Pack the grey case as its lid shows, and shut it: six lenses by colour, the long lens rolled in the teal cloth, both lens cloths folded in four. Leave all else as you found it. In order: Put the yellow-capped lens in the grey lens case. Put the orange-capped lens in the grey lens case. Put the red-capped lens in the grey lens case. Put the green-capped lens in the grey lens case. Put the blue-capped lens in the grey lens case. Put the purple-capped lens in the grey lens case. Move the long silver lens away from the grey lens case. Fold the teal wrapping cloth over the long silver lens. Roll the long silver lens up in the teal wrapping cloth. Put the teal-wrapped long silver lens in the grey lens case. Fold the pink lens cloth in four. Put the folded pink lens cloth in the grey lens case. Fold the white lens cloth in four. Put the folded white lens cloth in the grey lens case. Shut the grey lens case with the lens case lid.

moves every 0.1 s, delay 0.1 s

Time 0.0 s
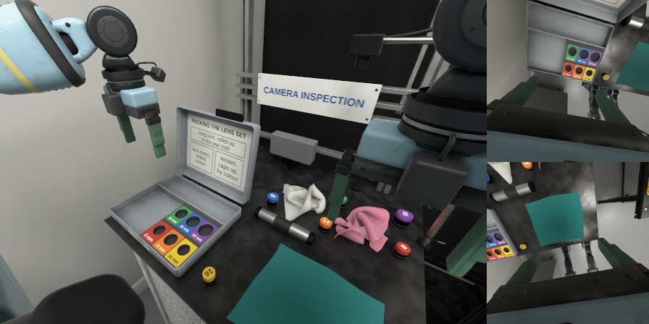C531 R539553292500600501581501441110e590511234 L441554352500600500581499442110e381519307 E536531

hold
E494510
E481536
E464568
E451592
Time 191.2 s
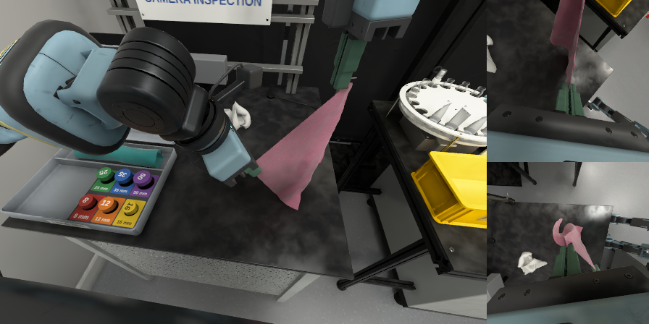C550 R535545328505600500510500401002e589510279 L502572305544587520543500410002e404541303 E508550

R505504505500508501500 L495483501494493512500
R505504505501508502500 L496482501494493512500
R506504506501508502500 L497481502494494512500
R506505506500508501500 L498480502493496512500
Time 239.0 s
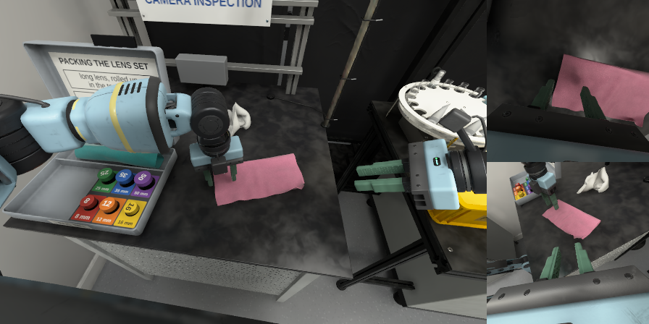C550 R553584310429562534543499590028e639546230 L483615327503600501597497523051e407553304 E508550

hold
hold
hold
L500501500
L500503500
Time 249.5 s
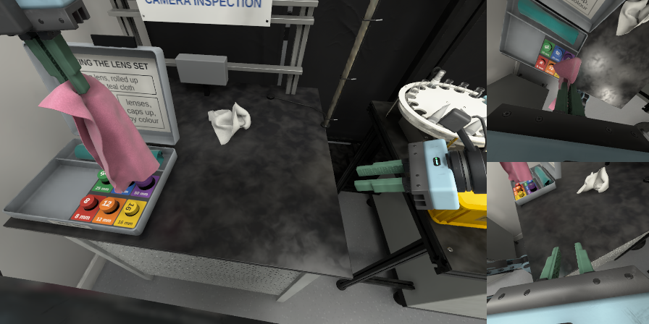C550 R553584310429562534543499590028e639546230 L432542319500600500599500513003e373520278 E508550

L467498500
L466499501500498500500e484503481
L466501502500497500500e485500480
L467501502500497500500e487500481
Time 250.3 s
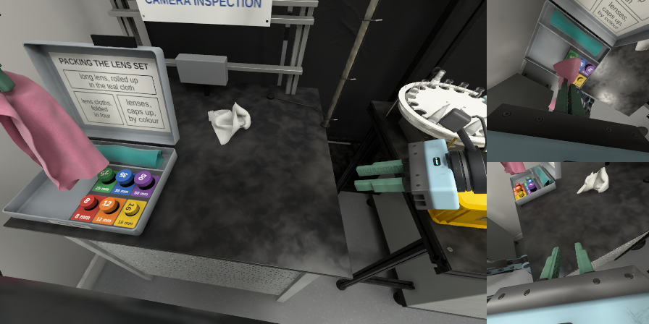C550 R553584310429562534543499590028e639546230 L403543320500600500598500520003e362524263 E508550

L467504503500496501500e492503486
L467504503500497500500e493503487
L467505503500497500500e494504489
L467506503500497501500e494505489
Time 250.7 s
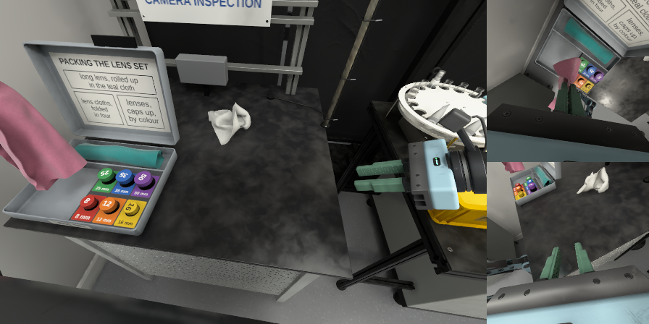C550 R553584310429562534543499590028e639546230 L388545321500600500597500525003e359525258 E508550

L468507504500498501500
L468508504500498500500
L470510504
L472510504
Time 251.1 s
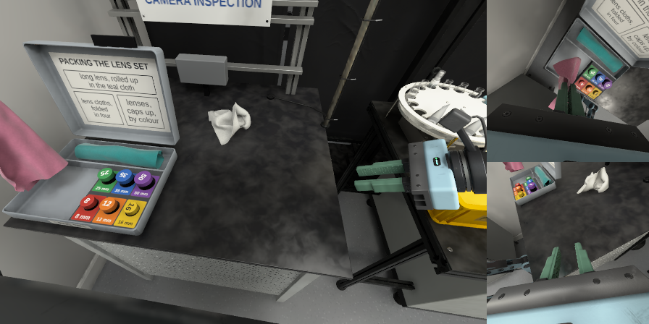C550 R553584310429562534543499590028e639546230 L374548322500600500596500529003e357528255 E508550

L476509503
L480508503
L484507502
L487505502
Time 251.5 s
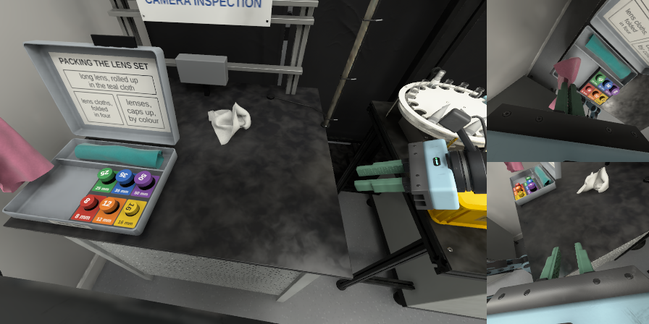C550 R553584310429562534543499590028e639546230 L364552324500600500596500529003e356530254 E508550

L491503501e499507500
L495502501
hold
hold
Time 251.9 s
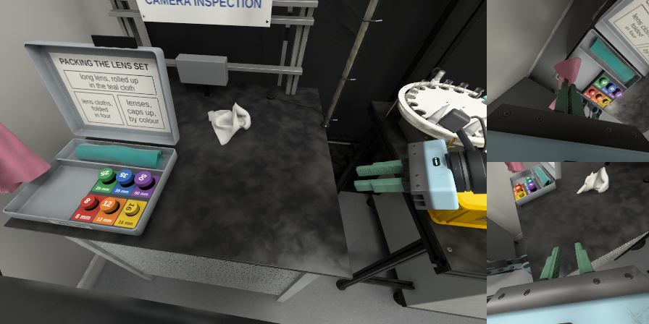C550 R553585310429562534543499590028e639546230 L361554324500600500596500529003e356532254 E508550

hold
hold
hold
hold
hold
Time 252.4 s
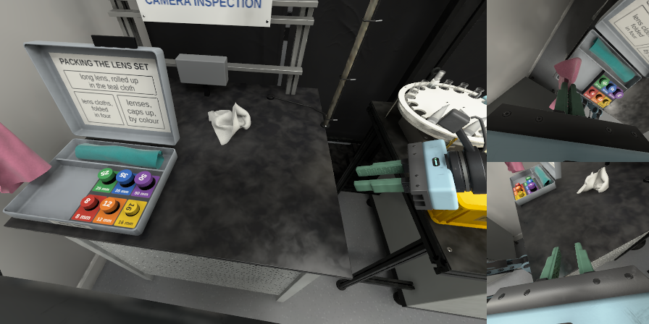C550 R553585310429562534543499590028e639546230 L361554324500600500596500529003e356532254 E508550

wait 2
L501502499
L503505498501500500500
L506509497501501500500
L509512497500502500500
L512514497500502500500
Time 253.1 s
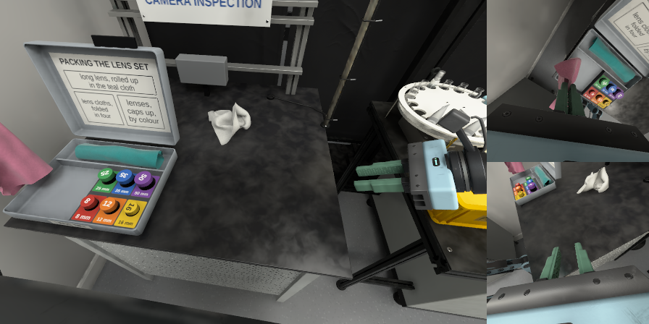C550 R553585310429562534543499590028e639546230 L363557324500600501596500527003e355533253 E508550

L513514497500502500500
L513514496500503499500
L513514497500503499500
L513513497500503500500
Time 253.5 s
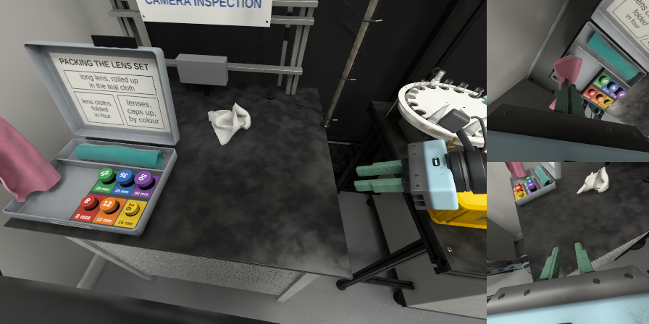C550 R553585310429562534543499590028e639546230 L368563322500600501597500524003e354536251 E508550

L513513498500503500500
L513514498500503500500
L513514498500504500500
L513514498500504500500
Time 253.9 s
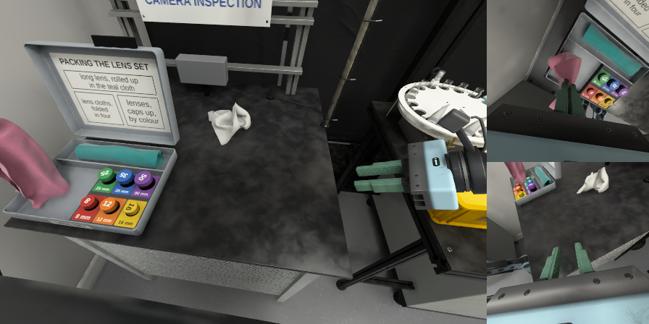C550 R553585310429562534543499590028e639546230 L374569321500600501598500519003e354537250 E508550

L513514498500504500500
L514513497500504500500
L514513497500504500500
L513514498500504500500
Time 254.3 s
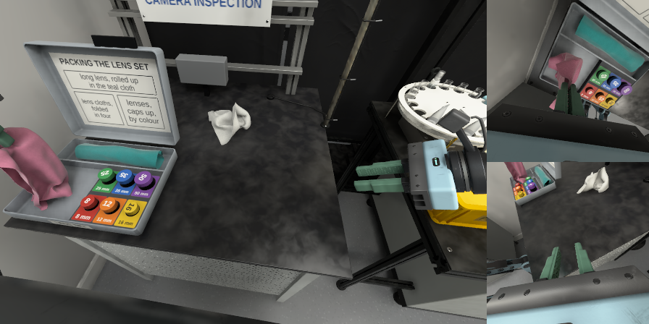C550 R553585310429562534543499590028e639546230 L380575320500600501599500513003e353538249 E508550

L513514499500504499500
L513514498500504499500
L513513498500504500500
L512512498500504500500
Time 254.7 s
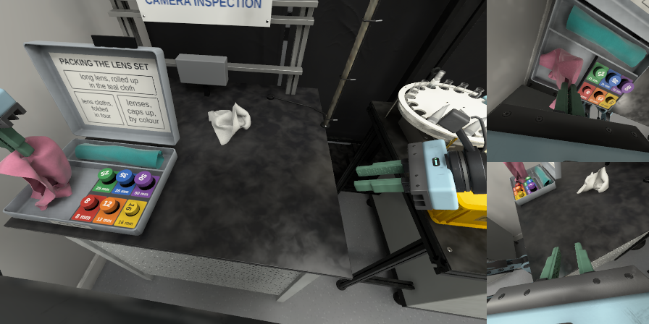C550 R553585310429562534543499590028e639546230 L386581319500600501600500508003e353539250 E508550

L510511499500503500500
L507508499500502500500
L504505500500502500500
L502502500
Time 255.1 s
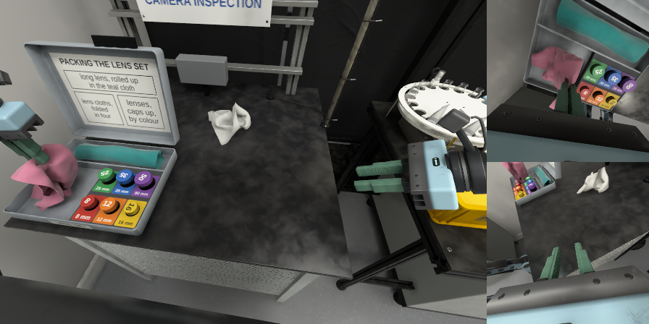C550 R553585310429562534543499590028e639546230 L390585319500600501600500504003e354539251 E508550

hold
hold
hold
L498496500
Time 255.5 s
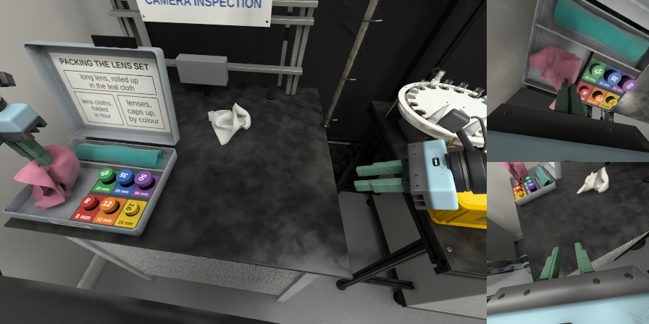C550 R553585310429562534543499590028e639546230 L390585319500600501600500503003e354539251 E508550

L496491500
L493484501500499500500
L490478501
L488475501499499500500
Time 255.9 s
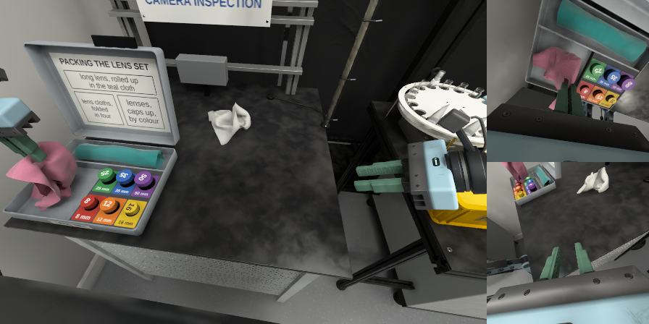C550 R553585310429562534543499590028e639546230 L388580319500600501600500504003e354539250 E508550

L486474502
L485475502499499500500
L484476502500498500500
L483477503500497501500
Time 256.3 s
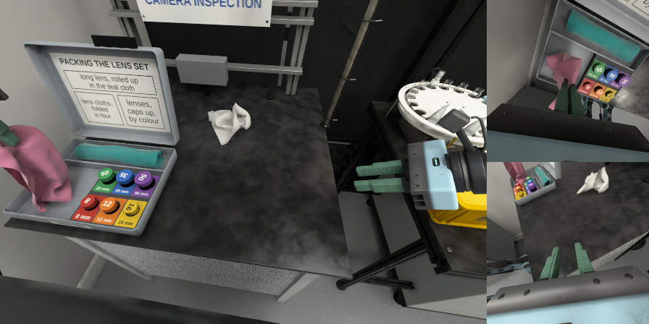C550 R553585310429562534543499590028e639546230 L381569320501600500600500506003e354537251 E508550

L482477503500497501500
L481477503500498500500e502492502
L480478503500498500500e502491501
L479481504500498500500
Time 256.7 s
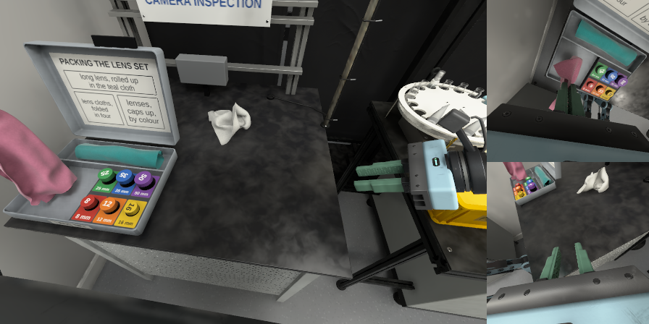C550 R553585310429562534543499590028e639546230 L373559321501600500600499509003e355534252 E508550

L477484504500498501500
L474488504500498501500e502492502
L472492504500498500500e501491499
L472494505
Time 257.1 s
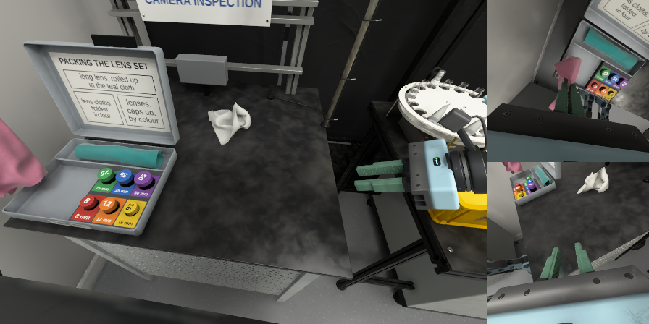C550 R553584310429562534543499590028e639546230 L363552323500600500599500513003e355530253 E508550

L472496505500499501500
L472502505500499501500
L473507504
L476515503500499500500e500508502
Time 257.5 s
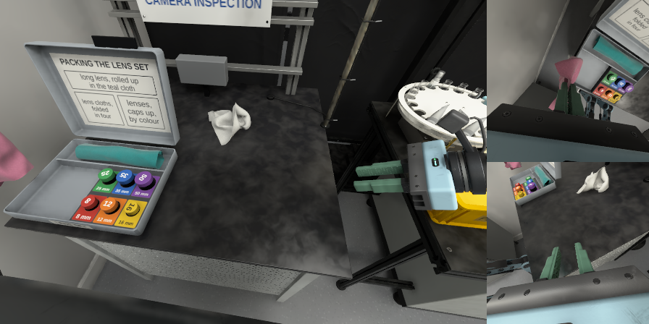C550 R553585310429562534543499590028e639546230 L351552325500600500599500514003e356530255 E508550

L480521502
L485525502
L490525502
L495528501
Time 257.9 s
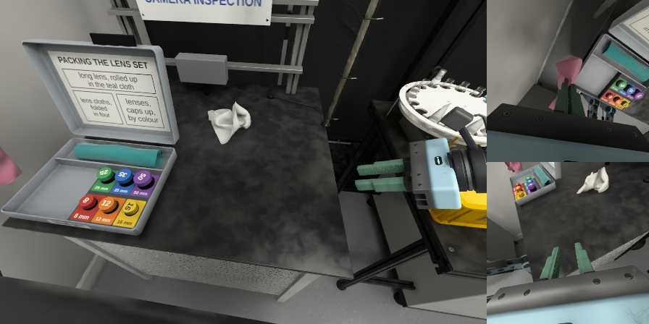C550 R553584310429562534543499590028e639546230 L343560325500600499599500515003e355533254 E508550

L499529500501501500500
L501527500
L503524500500501500500
L503520500
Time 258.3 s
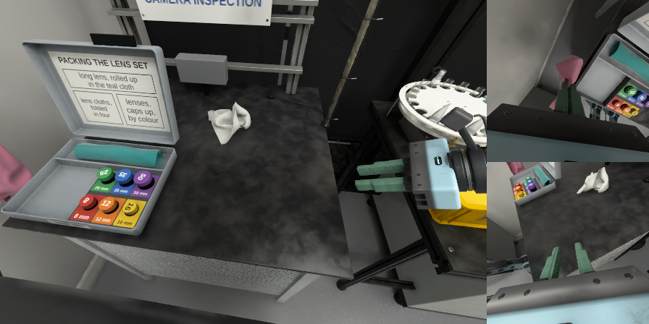C550 R553584310429562534543499590028e639546230 L342572325500600500599500514003e354537251 E508550

L502516500
L501511499
L501506499
hold
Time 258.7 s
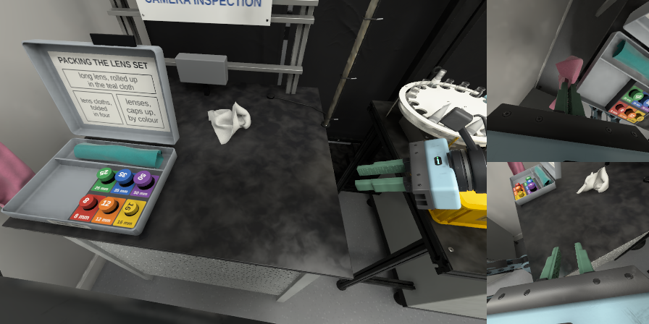C550 R553584310429562534543499590028e639546230 L343579325500600500599500514003e354538250 E508550

hold
L500500500
hold
hold
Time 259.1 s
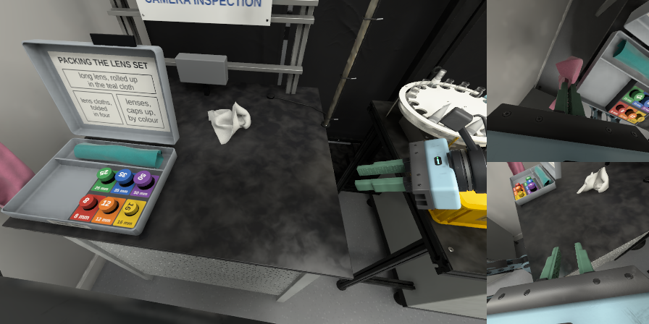C550 R553584310429562534543499590028e639546230 L343579325500600500599500514003e354538250 E508550

hold
hold
hold
hold
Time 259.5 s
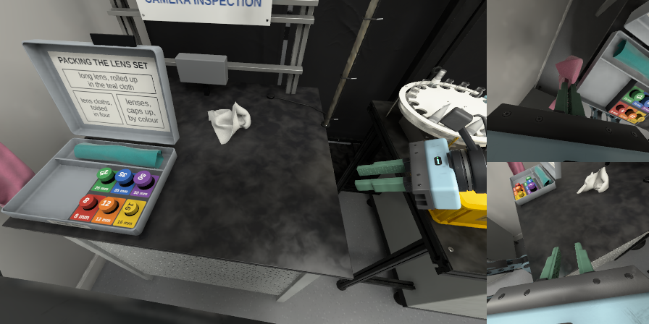C550 R553584310429562534543499590028e639546230 L343579325500600500599500514003e354538250 E508550

hold
L502502500500501501500
L505505500
L508508499500501503500
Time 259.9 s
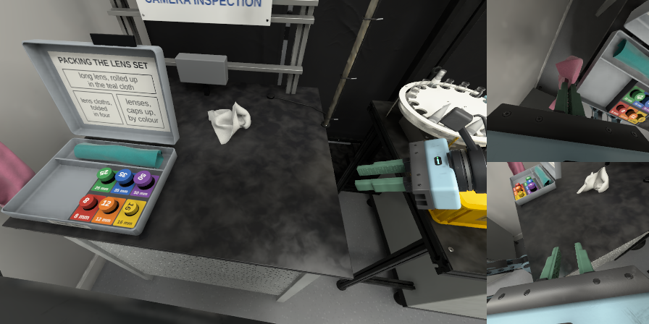C550 R553584310429562534543499590028e639546230 L344580325499600500599501513003e353539249 E508550

L511511498500502504500
L513513497500503504500
L513513498499503504500
L514513498499502504500
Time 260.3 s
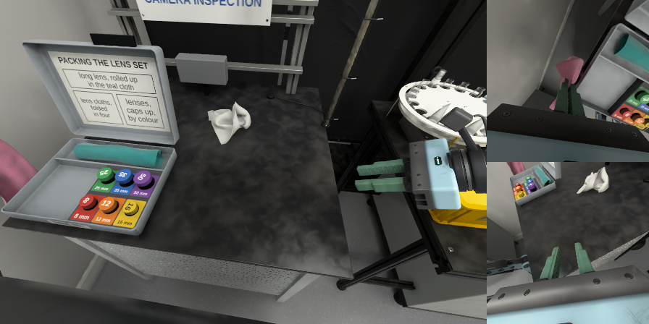C550 R553584310429562534543499590028e639546230 L349585324493600499599507509003e353540248 E508550

L515512498500502504500
L516511497500502505500
L516510497500503505500
L517509498500503505500
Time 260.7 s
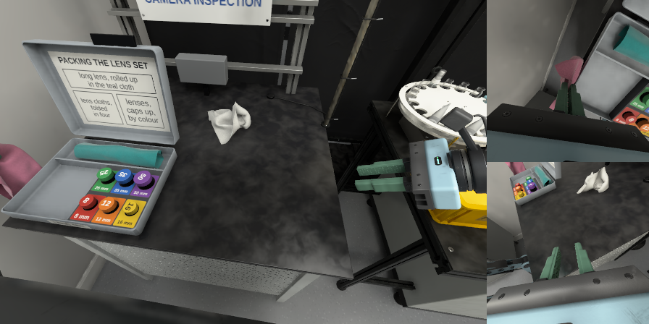C550 R553584310429562534543499590028e639546230 L356590323486599500599514506003e353541247 E508550

L516509498500502504500
L517508497499502504500
L517507497499503505500
L518506497500503505500
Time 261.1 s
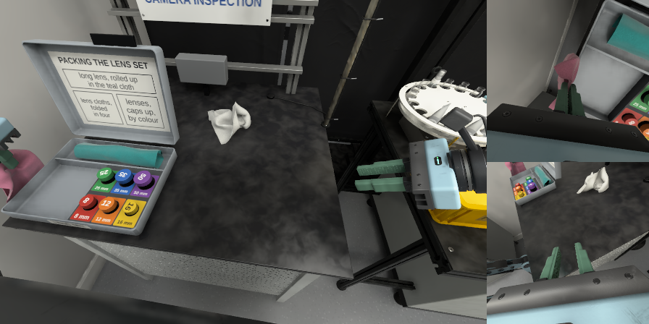C550 R553584310429562534543499590028e639546230 L364594322479598500598521502003e353541248 E508550

L518504497500502504500
L519502497500502503500
L519501497500502503500e502496506
L519500497500502503500e503495507
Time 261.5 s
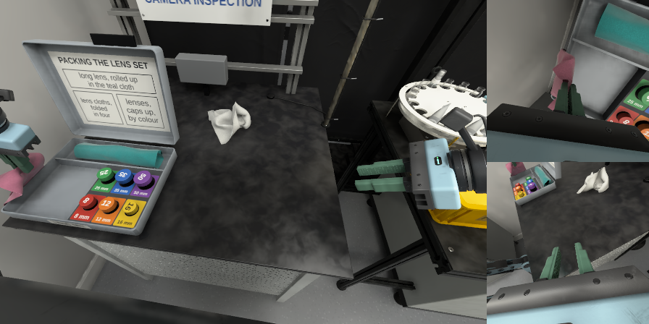C550 R553584310429562534543499590028e639546230 L372595321473596501596527499003e354541250 E508550

L520499497500502502500e503496508
L520499497500502502500e503497508
L519497497500502503500e504497509
L519496497500502502500e504496509
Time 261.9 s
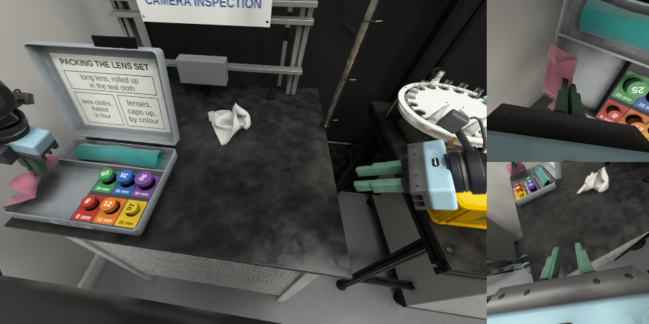C550 R553585310429562534543499590028e639546230 L380596320470595502595530496003e355540254 E508550

L519496497e505496509
L520495497500502500500e505496509
L519495497e505496508
L517495498500502500500
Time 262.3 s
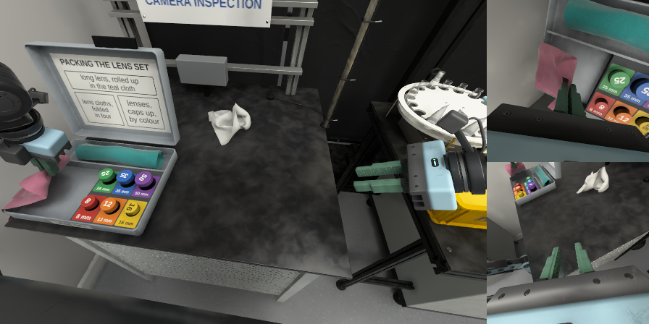C550 R553585310429562534543499590028e639546230 L389593319469595502595531494003e356538258 E508550

L515495498
L510496498
L506498499
L503499500
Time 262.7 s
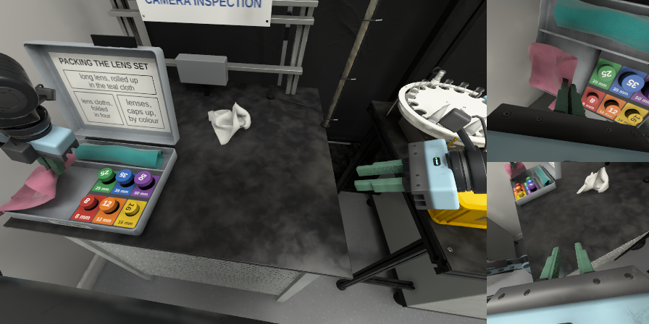C550 R553584310429562534543499590028e639546230 L393591318469595503595531493003e357537260 E508550

hold
hold
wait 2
L501500500500501500500
L503499501
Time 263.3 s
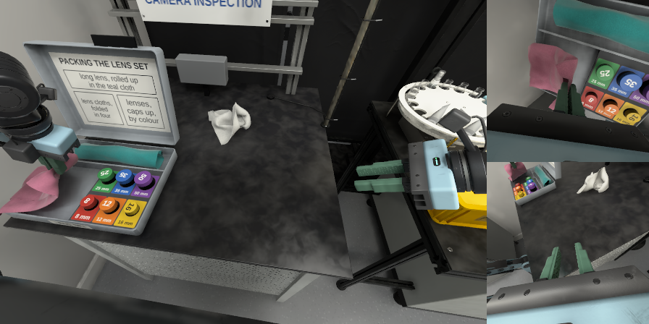C550 R553584310429562534543499590028e639546230 L394591318469595503595531493003e358537260 E508550

L507497501
L509496501
L510496501499501500500
L510497501
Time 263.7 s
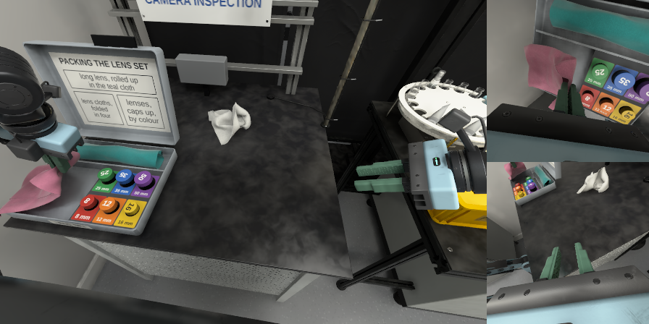C550 R553584310429562534543499590028e639546230 L397590319469595503595531492003e359536263 E508550

L510497501500501500500
L511496501
L511496500500501500500
L510496500500501500500
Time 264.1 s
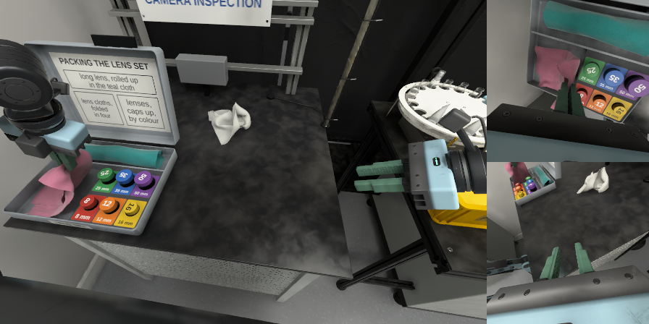C550 R553584310429562534543499590028e639546230 L402588319469595503595531491003e361534266 E508550

L509496501500502500500
L508497501
L506498500
L504499500
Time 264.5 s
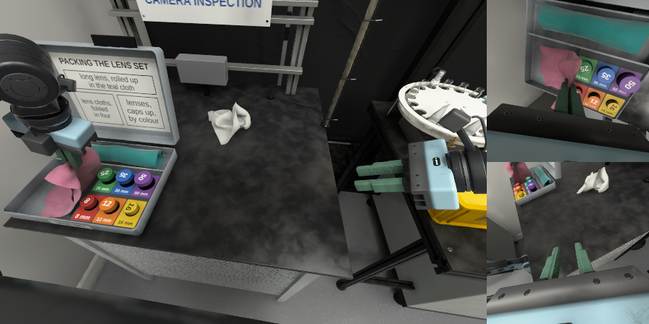C550 R553584310429562534543499590028e639546230 L405587319469595504594531489003e362533268 E508550

hold
hold
hold
hold
L497496500500500499500
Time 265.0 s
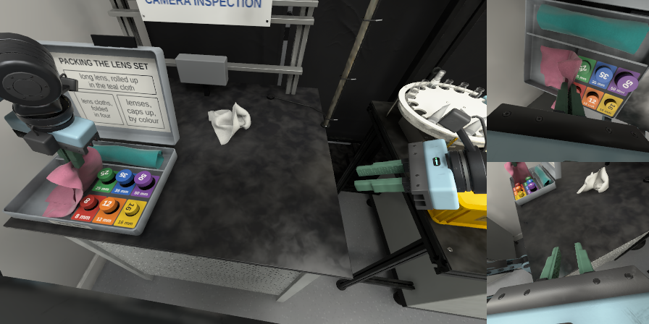C550 R553584310429562534543499590028e639546230 L406587319469595504595531489003e362533268 E508550

L493491501500500498500
L487484502499499496500
L483478502499498495500
L481474502499498494500
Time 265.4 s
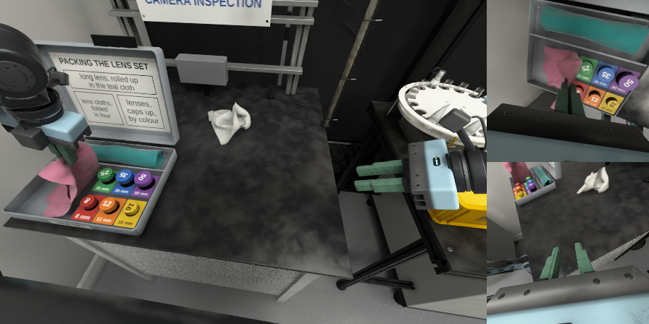C550 R553584310429562534543499590028e639546230 L402582320474596502596526490003e360533264 E508550

L481472502499498493500e493495485
L483471503499498493500
L486469502500496494500
L491467502500495495500
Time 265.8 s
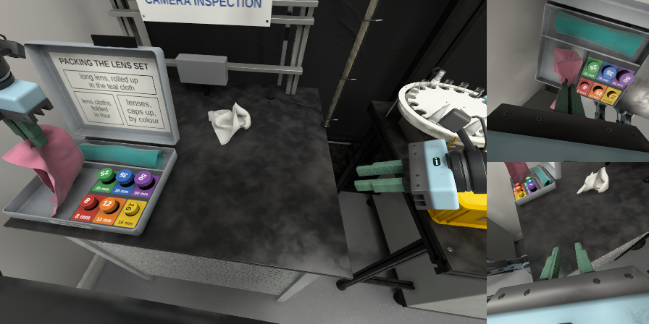C550 R553584310429562534543499590028e639546230 L394570321484599501598516493003e358532259 E508550

L494465502500495494500
L500465501499494494500
L506466501500493494500
L515470501500490496500
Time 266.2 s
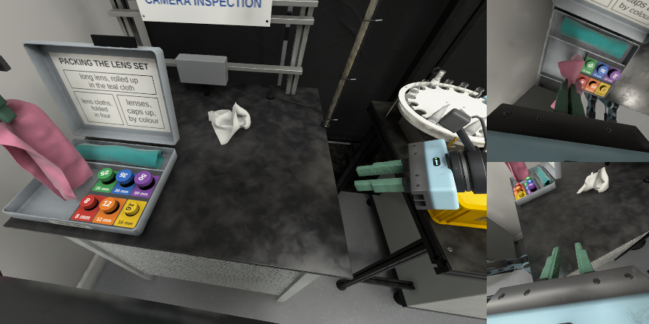C550 R553584310429562534543499590028e639546230 L393554321492600500600508502003e359528261 E508550

L523474501500487497500
L528478501500487498500e511482511
L531482501500488498500
L532483501501488498500
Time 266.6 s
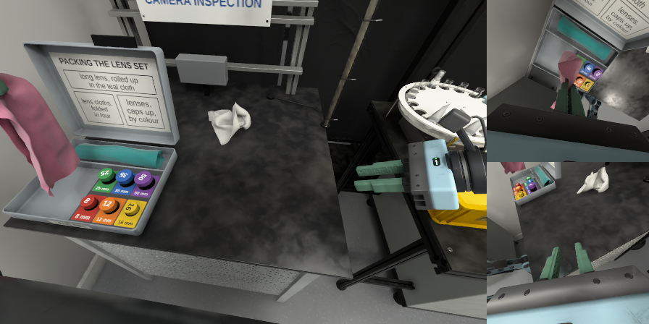C550 R553584310429562534543499590028e639546230 L403544322496600499598504520003e364520266 E508550

L532485501501487498500
L533486500500487498500
L534487500500488498500
L534490500500488499500
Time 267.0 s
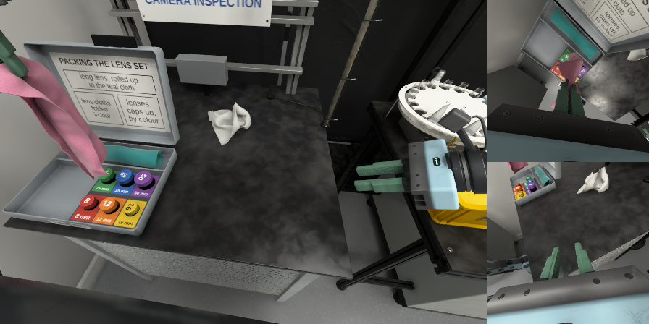C550 R553584310429562534543499590028e639546230 L417537322499600499593501538003e371515272 E508550

L535493500500488499500e517484511
L536496500500488499500
L536497500500488500500
L536498500500488500500
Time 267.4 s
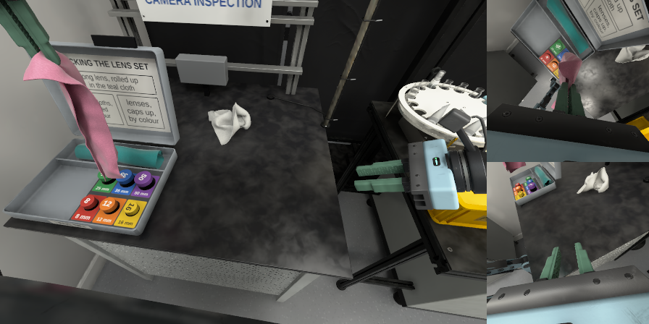C550 R553585310429562534543499590028e639546230 L432534323500600499584501554003e379509278 E508550

L535498500500488499500
L535498500501488499500
L536498500500488500500e524486509
L536498500500488500500e526485509
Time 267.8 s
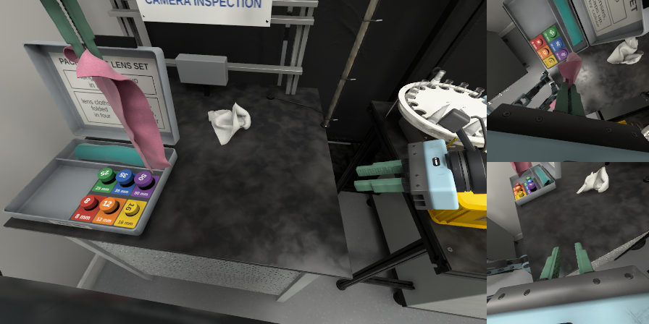C550 R553584310429562534543499590028e639546230 L448534323500600500573500568003e388503283 E508550

L536497500500488500500e525488509
L536498500500488500500e526489509
L536499500500489500500e527490508
L536499500500490499500e527491507
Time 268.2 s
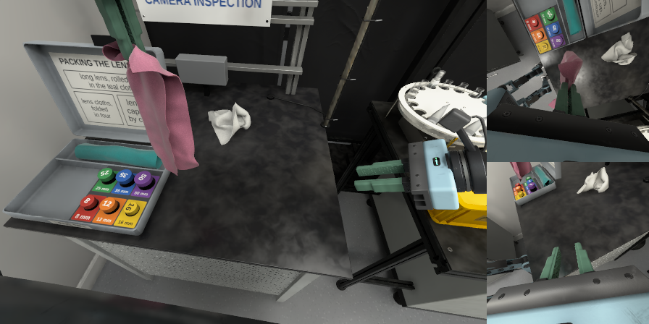C550 R553584310429562534543499590028e639546230 L463533323499600499560501580003e400498287 E508550

L535499499500490499500
L535500499501490500500
L535500499500490500500
L534500499500490500500
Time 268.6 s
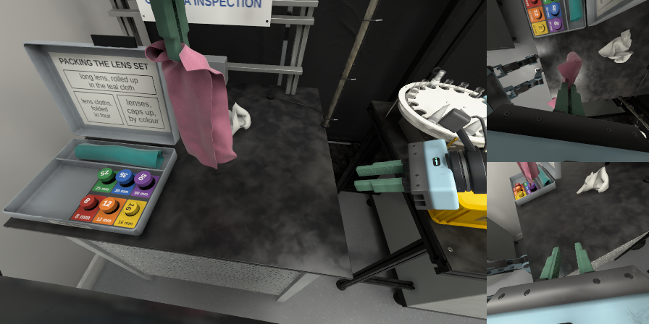C550 R553584310429562534543499590028e639546230 L479532323499600500547500588003e413495290 E508550

L532500499500491500500
L528500499500493500500
L523500499500494499500e521494499
L518500500501495499500e516495498
